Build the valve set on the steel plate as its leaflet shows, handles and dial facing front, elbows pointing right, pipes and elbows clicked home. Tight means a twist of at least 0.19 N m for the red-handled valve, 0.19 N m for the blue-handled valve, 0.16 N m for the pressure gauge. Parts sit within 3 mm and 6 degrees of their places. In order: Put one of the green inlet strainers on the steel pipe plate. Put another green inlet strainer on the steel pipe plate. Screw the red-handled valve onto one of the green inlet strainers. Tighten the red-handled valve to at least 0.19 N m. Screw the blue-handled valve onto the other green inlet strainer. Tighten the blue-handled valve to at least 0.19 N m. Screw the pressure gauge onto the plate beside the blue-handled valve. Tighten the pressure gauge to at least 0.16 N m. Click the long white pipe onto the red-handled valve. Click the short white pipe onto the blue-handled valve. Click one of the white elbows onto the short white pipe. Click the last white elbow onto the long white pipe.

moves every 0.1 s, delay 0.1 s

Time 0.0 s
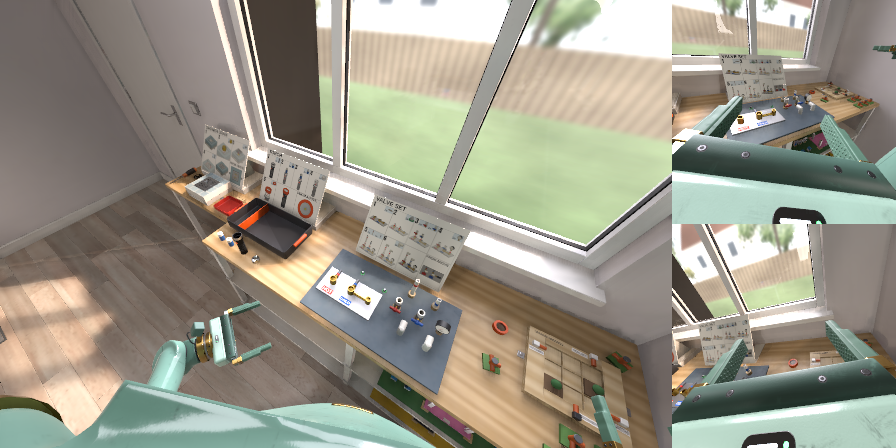C546 R640647266535506593593503464110e625575194 L448671314590507543542513410110e423622238

hold
B500500496
B500499486
B499497472
B499496458
B499495447
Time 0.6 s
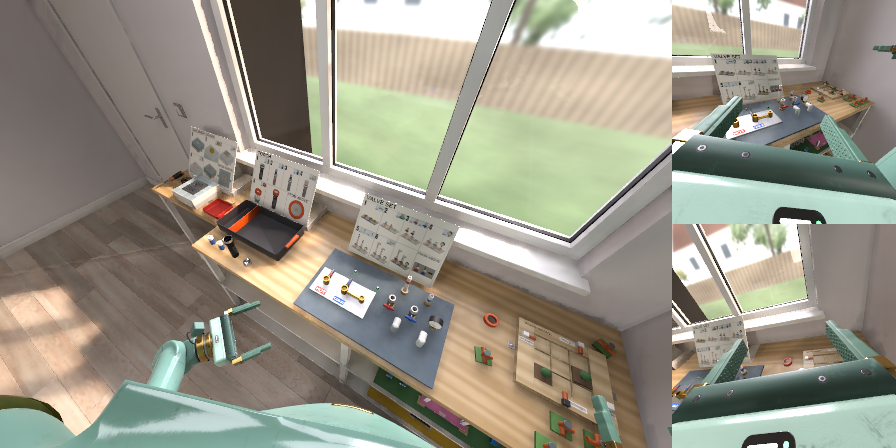C546 R640647266535506593593503464110e626575196 L448671314590507543542513410110e422622237

B498494438
B498494432
B498494428
B498493427
B498493430
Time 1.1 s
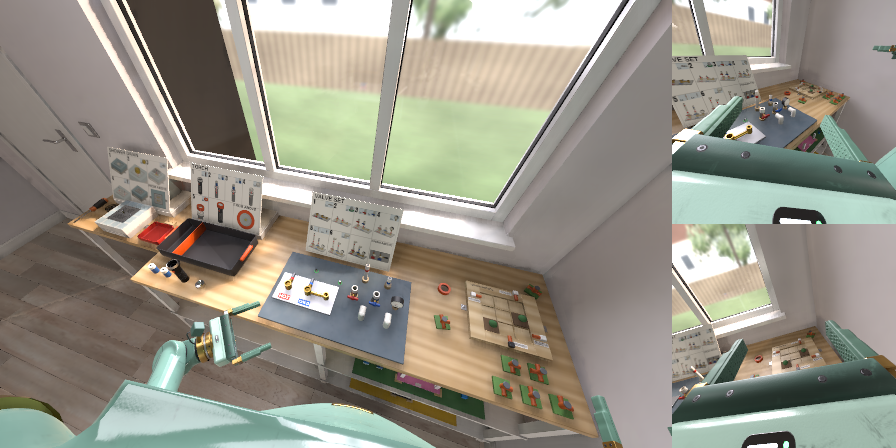C546 R640647266535506593593503464110e626575194 L448671314590507543542513410110e423622238

B498494435
B498495444
B499496455
B499497468
B499498482
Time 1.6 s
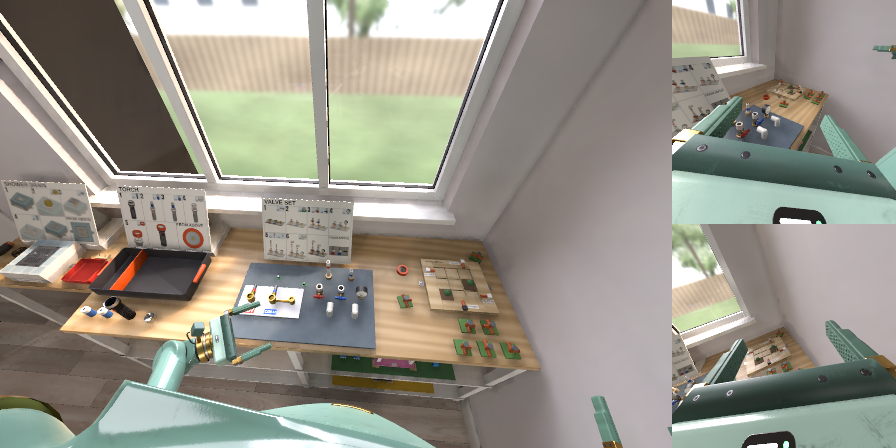C546 R640647266535506593593504465110e625575195 L448671314590507543542513410110e423622238

hold
hold
hold
hold
hold
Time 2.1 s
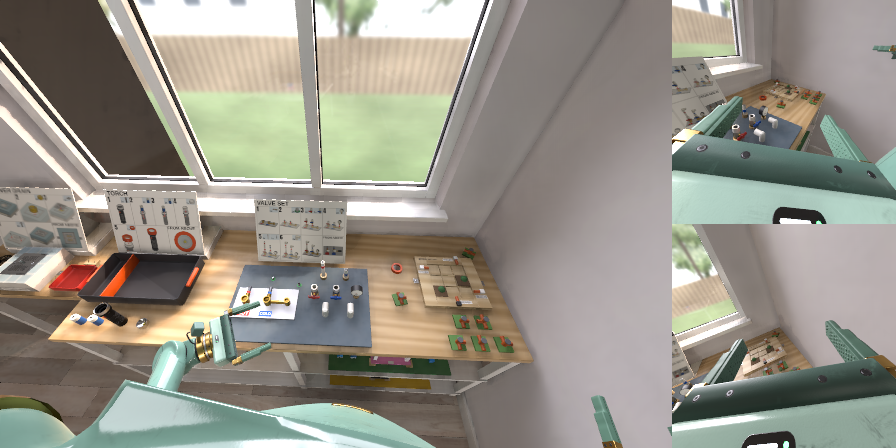C546 R640647266535506593593503464110e626575194 L448671314590507543542513410110e423622238

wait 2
L503500501501501501500
L509501504504504504500
L515502506507507506500e499500509
L521502508509509508500e498500511
L526503509512512511500e499499514
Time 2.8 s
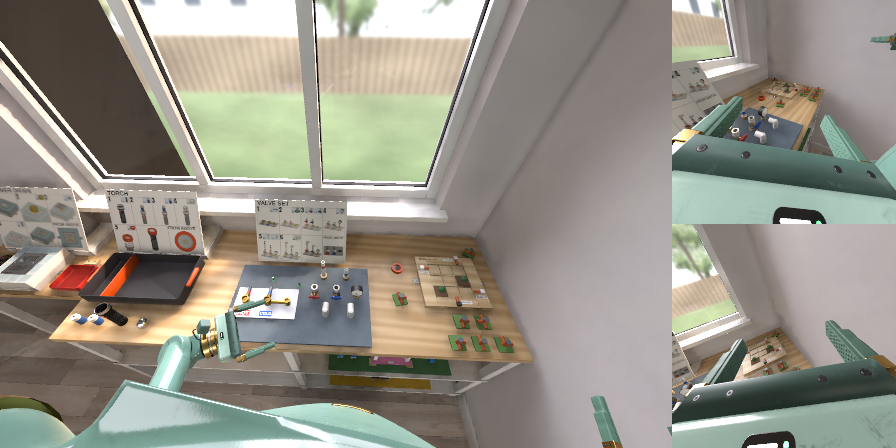C546 R640648266535506593593504464110e625575194 L452671316592509539536520409110e423622241

L530504509516516514500e499499518
L533506510520519516500e499498521
L534508510524521518500e500497523
L534509509528524520500e500496525
L532510507531527520500e499494526
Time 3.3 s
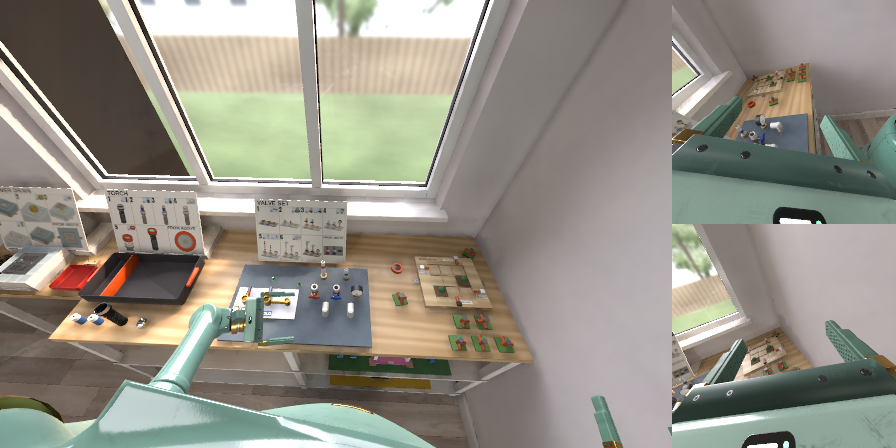C546 R640647266535506593593503464110e626575194 L468674321595527515498555417110e422622251

L528512507534530521500e498493528
L523514508538534521500e498492529
L516515509540537521500e498491529
R500499500 L509516511541540521500e498489529
L503516515542544521500e498486529
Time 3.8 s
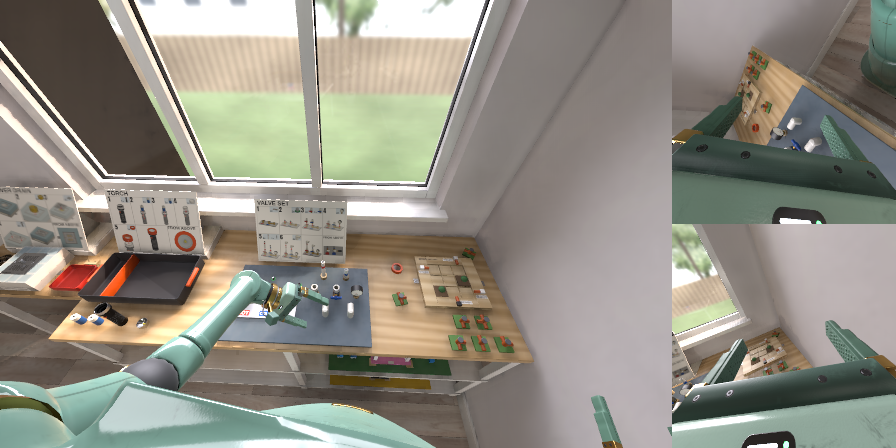C546 R640647266535506593593504464110e625575194 L483683326574566490433575499110e422616270

L497515518542546520500e496486528
L490513521541549520500e494484526
L486510523539551521500e494483525
L483507526537552521500e494482524
L480504527534553521500e494482522
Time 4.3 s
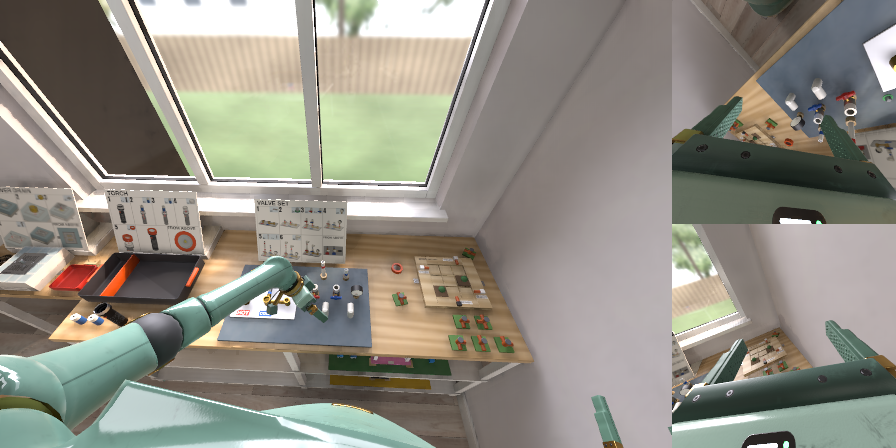C546 R640647266535506593593503464110e626575194 L479690338535594503464510593110e419607285

L478501526530552522500e493482519
L477500525527551523500e493482518
L477499523524549522500e493482517
L478497521520546521500e493483514
L478496518517543521500e493484512
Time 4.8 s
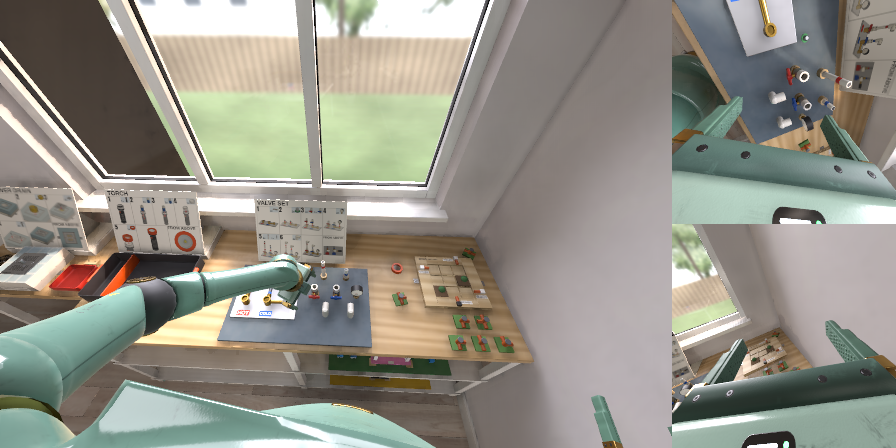C546 R640647266535506593593504464110e625575194 L468691350513595530554468578110e416600293

L479496515514539520500e493485511
L480497512512535519500e493486509
L482497509509530517500e494488507
L484497507507525514500e495490506
L487498506505520511500e496492505
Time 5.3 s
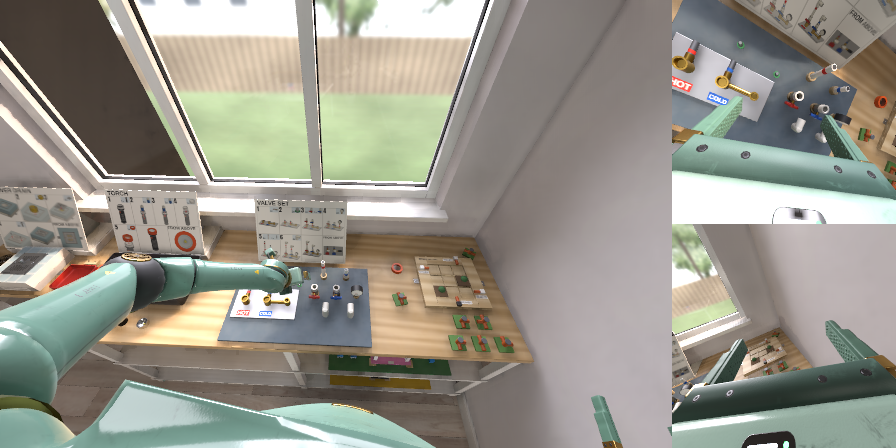C546 R640647266535506593593504464110e625575194 L457689358506588547598486513110e412592298

L490499504504515508500e497494503
L493499502502509505500
L496499500501504503500
hold
hold
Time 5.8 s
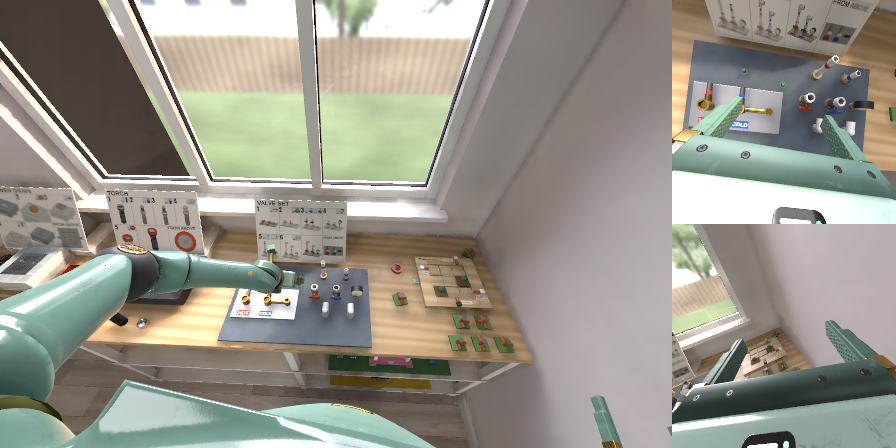C546 R640648266535506593593504464110e625575194 L452689360506586551599501488110e411589300

hold
R500500500
R500501500
R500503500e500504499 Le498501501
R500505499e500505498
R500506499e500506499 L500499500
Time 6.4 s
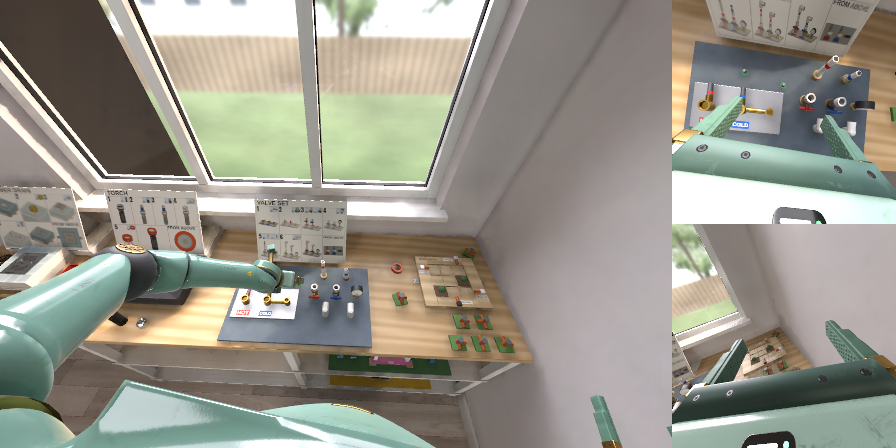C546 R640648266535506593593504464110e625575194 L452688359506586551599501488110e410588300

R500506500e500507499 Le496502501
R499508500e499508499 Le495503501
R500509500e499510499 Le494504501
R500510500e500511499 Le494504502
R500512499e500512499 Le493504502
